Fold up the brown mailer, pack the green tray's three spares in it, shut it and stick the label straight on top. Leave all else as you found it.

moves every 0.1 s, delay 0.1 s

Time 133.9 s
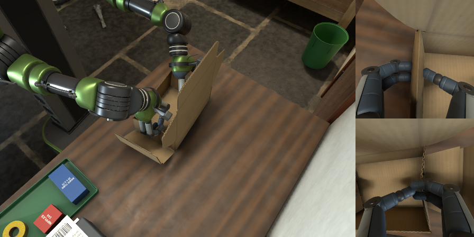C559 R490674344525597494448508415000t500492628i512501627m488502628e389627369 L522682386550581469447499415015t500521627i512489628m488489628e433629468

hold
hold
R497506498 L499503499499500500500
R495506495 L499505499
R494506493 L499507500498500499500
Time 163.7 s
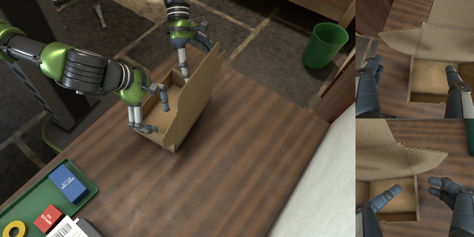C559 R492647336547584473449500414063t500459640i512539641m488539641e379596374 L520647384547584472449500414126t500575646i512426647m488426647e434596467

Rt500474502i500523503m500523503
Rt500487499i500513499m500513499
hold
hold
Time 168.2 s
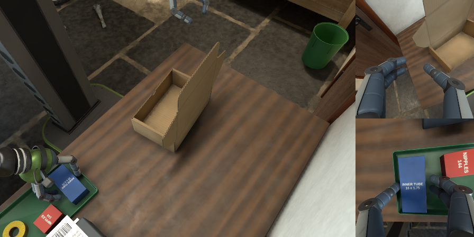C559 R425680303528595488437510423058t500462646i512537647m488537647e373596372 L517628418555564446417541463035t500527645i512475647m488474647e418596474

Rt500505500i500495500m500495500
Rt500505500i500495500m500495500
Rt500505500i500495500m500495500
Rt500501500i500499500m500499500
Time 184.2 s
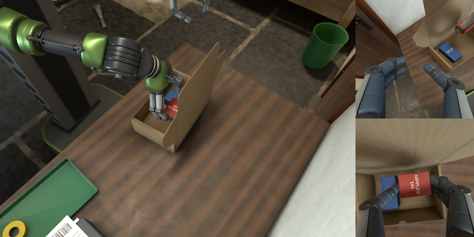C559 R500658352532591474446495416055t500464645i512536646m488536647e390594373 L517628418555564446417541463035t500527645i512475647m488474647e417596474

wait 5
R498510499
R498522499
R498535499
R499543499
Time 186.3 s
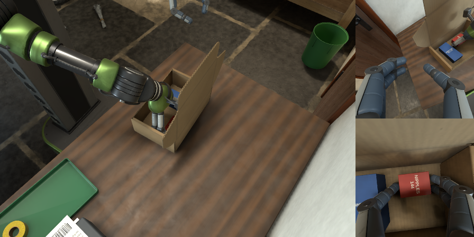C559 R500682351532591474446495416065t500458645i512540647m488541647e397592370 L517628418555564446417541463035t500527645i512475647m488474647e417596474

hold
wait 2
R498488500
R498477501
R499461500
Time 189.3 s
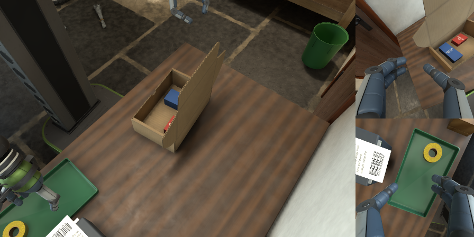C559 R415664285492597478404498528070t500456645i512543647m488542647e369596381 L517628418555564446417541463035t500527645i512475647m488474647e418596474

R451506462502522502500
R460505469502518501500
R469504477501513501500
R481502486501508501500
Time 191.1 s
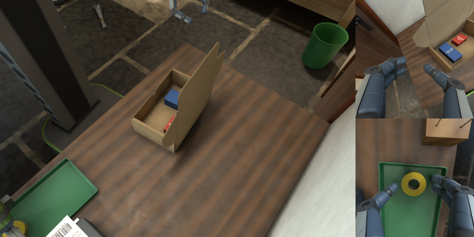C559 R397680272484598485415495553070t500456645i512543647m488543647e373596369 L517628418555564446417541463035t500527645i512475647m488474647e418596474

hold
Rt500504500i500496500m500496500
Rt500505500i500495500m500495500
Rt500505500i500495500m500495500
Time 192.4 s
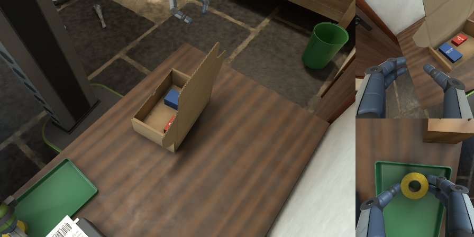C559 R397683272485598485415495553050t500465645i512532647m488532647e373596368 L517628418555564446417541463035t500527645i512475647m488474647e418596474

Ri500490498
Ri500488498m500488498
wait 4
R500499501
hold
hold
R500488501
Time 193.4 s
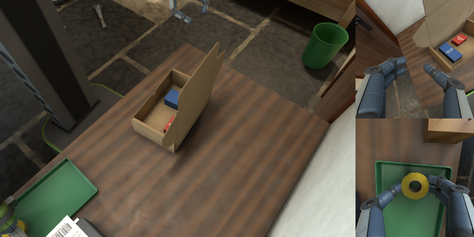C559 R398683272485598485415495553048t500467645i512532646m488532646e373596368 L517628418555564446417541463035t500527645i512475647m488474647e418596474

R500476501
R502460503499499499500
R506450507500497500500
R517451518500491500500
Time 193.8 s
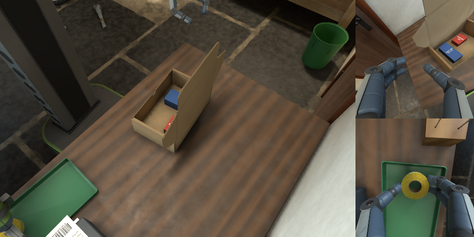C559 R398675272485598484415495552048t500467645i512532646m488532646e372596370 L517628417555564446417541463035t500527645i512475647m488474647e418596474

R529459531500485500500
R540473542500479500500
R547484548500476500500
R549491550500475500500
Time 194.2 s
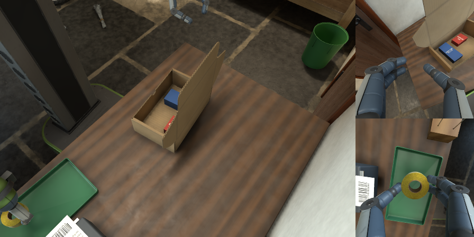C559 R407663281487598482408495538048t500467645i512532646m488532646e371596378 L517628418555564446417541463035t500527645i512475647m488474647e418596474

R550494551500474500500
R550494551500474499500
R550495552501474499500
R551495552501474499500
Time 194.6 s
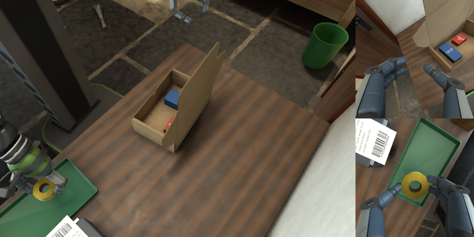C559 R423661296492597479401495512048t500467645i512532646m488532646e367596384 L517628418555564446417541463035t500527645i512475647m488474647e418596474

R551496552501473500500
R551495552500473500500
R551495551500473499500
R551495551501474499500
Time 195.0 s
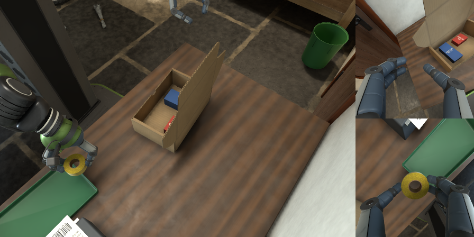C559 R439660312498597478401494484048t500467645i512532646m488532646e364596385 L517628418555564446417541463035t500527645i512475647m488474647e418596474

R551495551501474499500
R551495551501474499500
R551496551501474500500
R551497551501473500500
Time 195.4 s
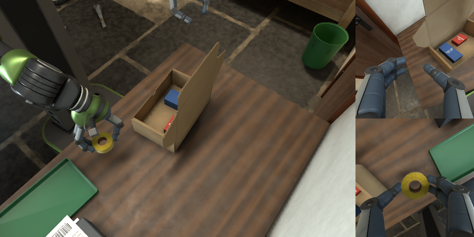C559 R455659328504598478410494458048t500467645i512532646m488532646e365596381 L517628418555564446417541463035t500527645i512475647m488474647e418596474

R551498551501474499500
R551499552501473499500
R550500551501474499500
R548501548500475500500
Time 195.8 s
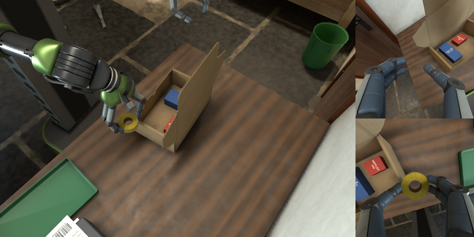C559 R471658343510598480425494434048t500467645i512532646m488532646e372596377 L517628418555564446417541463035t500527645i512475647m488474647e418596474

R544501544500477500500
R536501536500482500500
R527500528501486499500
R516500517501491499500
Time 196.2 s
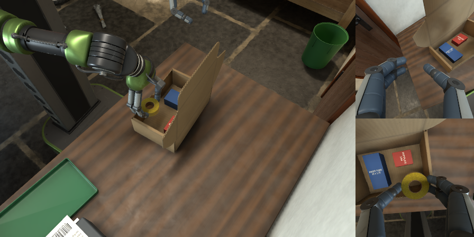C559 R484659356514598483442494419048t500467645i512532646m488532646e382596374 L518628418555564446417541463035t500527645i512475647m488474647e418596474

R507499509
hold
hold
hold
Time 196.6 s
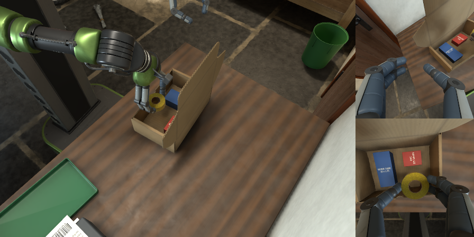C559 R487659360515598484447495415048t500467645i512532646m488532646e386595374 L517628418555564446417541463035t500527645i512475647m488474647e418596474

hold
hold
hold
R499500499
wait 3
R499510501
R499521502
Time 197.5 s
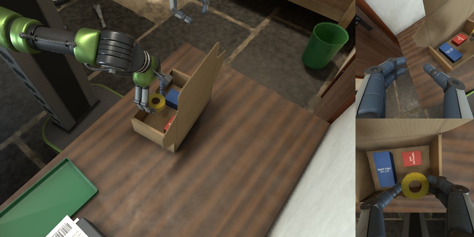C559 R487659359515598484447495415048t500467645i512532646m488532646e386595374 L517628418555564446417541463035t500527645i512475647m488474647e418596474

R499535502
R499544501
R499547500
R499545500
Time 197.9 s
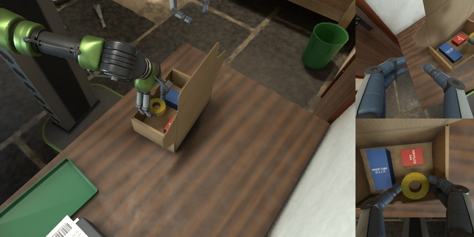C559 R487668360515598484447495415048t500467645i512532646m488532646e387595373 L517628418555564446417541463035t500527645i512475647m488474647e418596474

R499537500500501500500
R499528500t500510498i500491498m500491498
R499517500t500503500i500497500m500497500
Rt500499500i500501500m500501500
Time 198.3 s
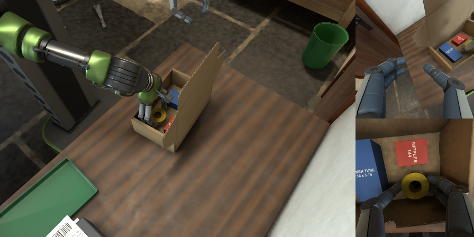C559 R488680360515598484447495415048t500467645i512532646m488532646e391594372 L518628418555564446417541463035t500527645i512475647m488474647e418596474

Rt500498500i500502500m500502500
Rt500497500i500503500m500503500
Rt500496500i500504500m500504500
Rt500495500i500505500m500505500
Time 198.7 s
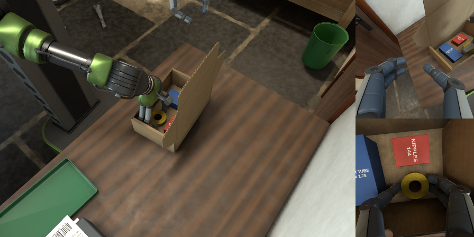C559 R487683360515598484447495416053t500464645i512534647m488534647e392594372 L517628418555564446417541463035t500527645i512475647m488474647e418596474

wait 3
Rm500501500
hold
hold
R499488500
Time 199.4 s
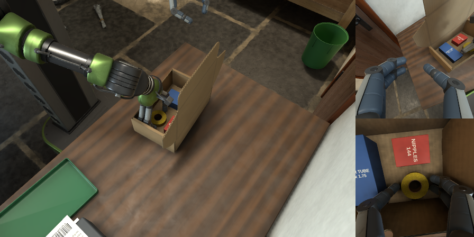C559 R487683360515598484447495416062t500460645i512539647m488539647e392594372 L517628418555564446417541463035t500527645i512475647m488474647e418596474

R499476501
R499461501
R498450500500499499500t500501500i500499500m500499500
R496446495499496497500
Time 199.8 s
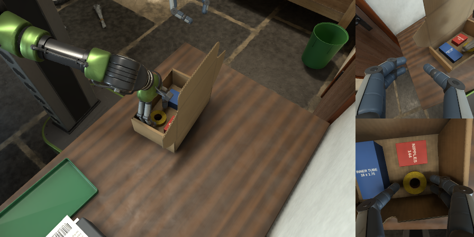C559 R487676360515598484447495416062t500460645i512539647m488539647e390594373 L518628418555564446417541463035t500527645i512475647m488474647e418596474

R492447489498492494500t500503500i500498500m500497500
R487459482496487491500t500504500i500497500
R484470477495484488500i500497500m500497500 L499499498
R482480473495481486500t500503500 L500495491503502498500
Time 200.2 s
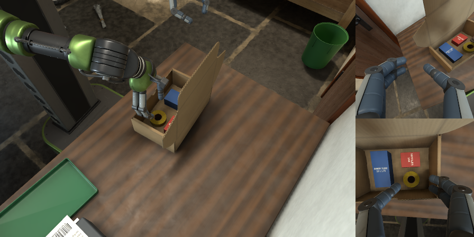C559 R485660356523596484454496411057t500463645i512537647m488537647e383595374 L517628418555564446417541463035t500527645i512475647m488474647e418596474

R481484471495480485500t500507499i500494499m500494499 L500490481506505495500
R481486471495480485500t500501500i500499500m500499500 L501484468511508492500
R483487470494480484500t500505500i500496500m500496500 L502480459514510490500
R485488470494479485500t500501501 L502476452516511489500
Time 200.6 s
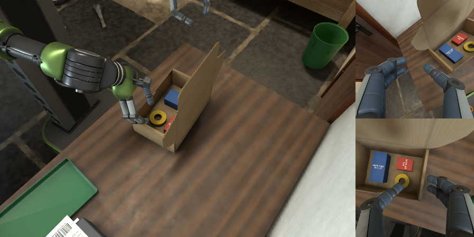C559 R480655348541590486473497404050t500467645i512533646m488533646e376596375 L518626412556565448417547470035t500527645i512475647m488474647e420596474

R489489470494479484500t500503500 L502474449517512489500
R493490470494479485500t500501500i500498500m500498500 L502474447517513488500
R497491470494480484500t500504500i500497500m500497500 L502474447517513488500
R502492469494480484500t500501500 L502474447517513488500
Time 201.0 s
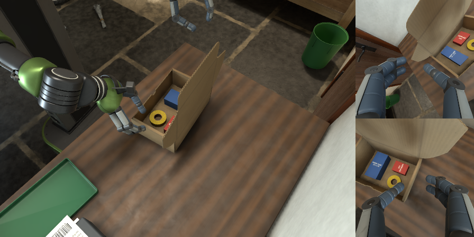C559 R478652338558581491494493400044t500469645i512530646m488530646e374596375 L519618396557567452421561490035t500527645i512475647m488474647e430596470

R506493469494479484500t500503500i500497500m500497500 L502473447518513488500
R510493469494479485500t500501500 L502473447518513488500
R512494469494479485500t500504500i500497500m500497500 L502474447518513488500
R513494469495479485500t500501500i500498500m500498500 L502476448517512487500
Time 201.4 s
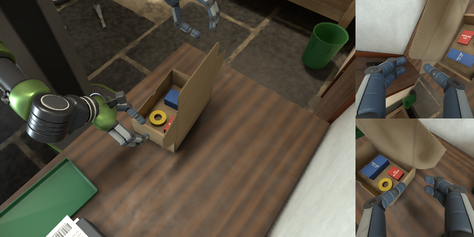C559 R480650329571570501515487402038t500472645i512527646m488527646e379596370 L520610380560568457430570513035t500527645i512475647m488474647e441595459

R513494469495480485500t500503500i500497500m500497500 L502480451515512488500t500499500i500501500m500501500
R514494469495480484500t500500501i500499500m500499500 L501492463512509491500t500496499i500503499m500504499
R514494469494480484500t500503500i500498500m500498500 L500505477508506495500t500499500i500501500m500501500
R514494470494480485500t500500501i500501500m500501500 L499509490t500496499i500503499m500503499
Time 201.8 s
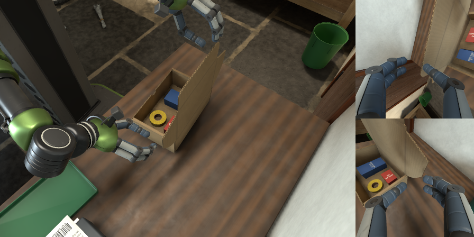C559 R485648319580558514532478408034t500474646i512525646m488525646e387593359 L521606366563567461441574532032t500525645i512476646m488476646e448591446

R512494473494482487500t500501500i500499500m500499500 Lt500500501i500500501m500499500
R509495482496487491500t500499500
L500501502i500499500m500499500
Lt500501500
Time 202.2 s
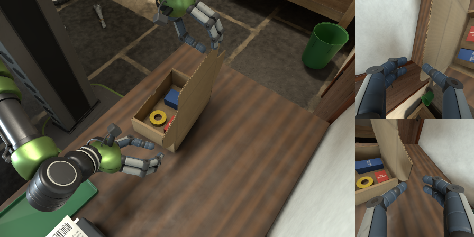C559 R488647311584548526544468416032t500475646i512524646m488524646e396587346 L521608364563567461443574535031t500525646i512476647m488476646e449590444

hold
L499499502
hold
hold
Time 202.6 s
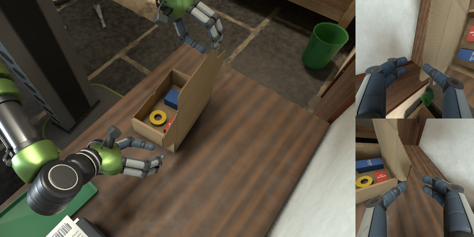C559 R489646311584547527545467417032t500475646i512524646m488524646e398586345 L521608364563567461443574535032t500525646i512476646m488476646e449590444

hold
hold
R500499502
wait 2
L500506501501500501500t500498499i500501500
L500514500t500493498i500504499m500504499
L500520500502500503500t500498500i500501500m500501500
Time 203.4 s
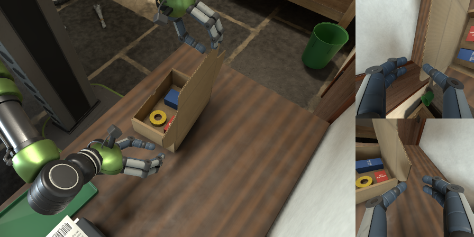C559 R489646311584547527545467417032t500475646i512524646m488524646e398586345 L521608364563567461442574535032t500525645i512476646m488476646e449590444

L500522500503500504500t500493498i500505499m500505499
L500521501503500505500t500500501i500502501m500501501
L500519501503500505500t500496500i500503500m500503500
L499513502t500490497i500508498m500508498
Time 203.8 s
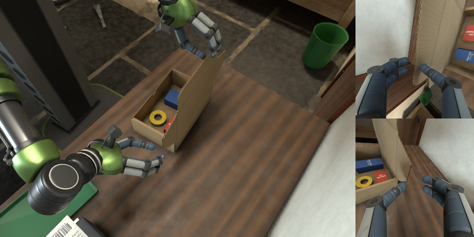C559 R489646311584547527545467417032t500475646i512524646m488524646e398586345 L521615363561571463440571537022t500519644i512480646m488479646e449590444

L499507501t500502500i500500501m500501500
Lt500505502i500498501m500498501
Lt500501502i500501501m500501501
Li500505500m500503501
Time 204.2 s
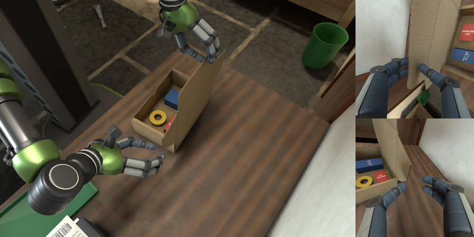C559 R489646311584547527545467417032t500475646i512524646m488524646e398586345 L521618364558573465438568538019t500518644i512482646m488482646e450590443

Lt500495500m500504500
Lt500495500i500505500m500504500
Lt500496500i500505500m500505500
Lt500495500i500505500
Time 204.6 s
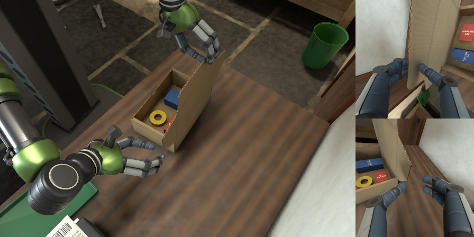C559 R489646311584547527545467417032t500475646i512524646m488524646e398586345 L521618363558573465438568538011t500514645i512487647m488485646e450590443

Lt500495500i500505500m500505500
Lt500501500i500500499m500505500
Lt500496498i500505498m500503499
Lt500488494i500511495m500508496
Lt500480490i500516493m500513493
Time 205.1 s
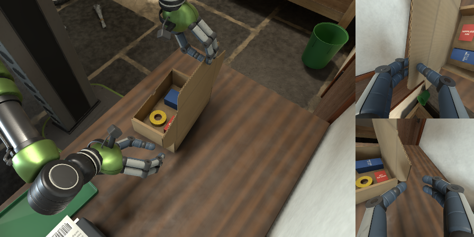C559 R489646311584547527545467417032t500475646i512524646m488524646e398586345 L521618363558573465438568538005t500512646i512489647m488489647e450590443

Lt500480489i500516492m500514493
Li500515493
Lt500482491
Li500515493
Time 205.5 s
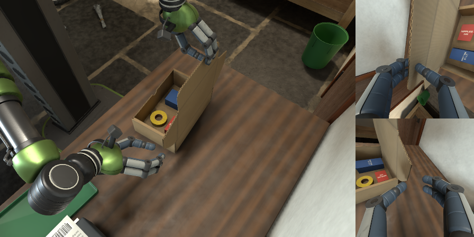C559 R489646311584547527545467417032t500475646i512524646m488524646e398586345 L521619363558573465438568539000t500509644i512491646m488491646e450590443

hold
hold
L492503506496500494500
L484507511493500489500
L478512515490500483500
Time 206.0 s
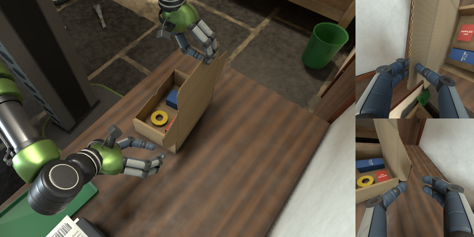C559 R489646311584547527545467417032t500475646i512524646m488524646e398586345 L520619364560572464439570537000t500508644i512491646m488491646e449590444

L477516516488500481500
L479520515488500479500t500485493i500516493m500515493
L482523513487500479500t500487494i500518492m500517492
L485527511488500479500
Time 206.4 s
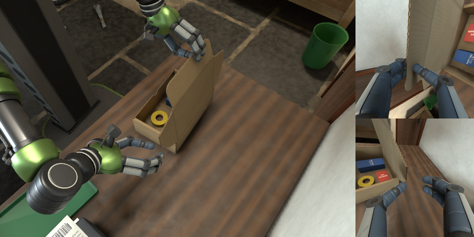C559 R488646311584547527545467417032t500475646i512524646m488524646e398586345 L514622368572553456454585528000t500504642i512489647m488488646e438595457

L488531509488501479500t500491496i500521490m500520491
L492533507488501479500
L495534505488501479500t500490495i500518492m500517493
L498531503487500479500
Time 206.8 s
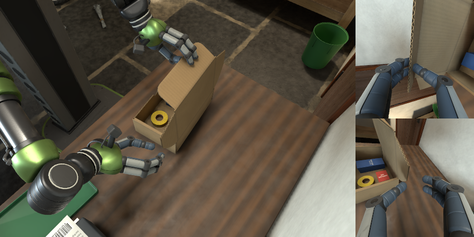C559 R489646311584547527545467417032t500475646i512524646m488524646e398586344 L511628370582529450475596516000t500503642i512489647m488489646e430596470

L499530503487500479500t500487493m500514494
L501529502487500480500
L504528500488501480500
L507527498488501480500
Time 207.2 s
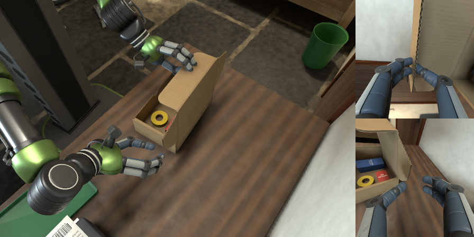C559 R489646311584547527545467417032t500475646i512524646m488524646e398586345 L511635369586503449498600502000t500504643i512489647m488489646e428596474

L508526497489501481500t500485491i500517493
L505521498492501487500
Lt500488493i500513495m500511496
Lt500496498i500505499m500504499
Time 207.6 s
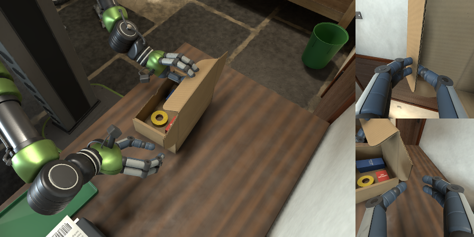C559 R489646311584547527545467417032t500475646i512524646m488524646e398586344 L514641368584480449518598490000t500505643i512488647m488489646e430596469

L498505503t500500499i500499500m500499500
L497503503501500502500t500501500i500499500m500498500
L497501504t500499499i500501499m500501499
L495498506500500503500t500501500i500502499m500501499
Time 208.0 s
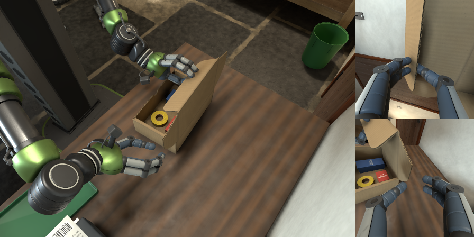C559 R489646311584547527545467417032t500475646i512524646m488524646e398586345 L513642368583479449518598489005t500507643i512484648m488484647e431596468

L491496509498501504500t500504500i500499499m500499499
L486493515495502506500t500511501i500496498m500495499
L481491520492502508500t500508501i500499498m500497499
L479490526489502510500t500510501i500495498m500494499
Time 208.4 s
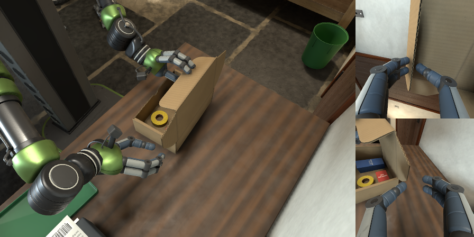C559 R489646311584547527545467417032t500475646i512524646m488524646e398586345 L510640370583481448513598486016t500513644i512481647m488480647e429596472

L480490530488502513500t500508501m500495499
L485492533487502516500t500506501i500496499m500496499
L490494534487501520500t500504501i500499501m500498500
L495496534487501522500
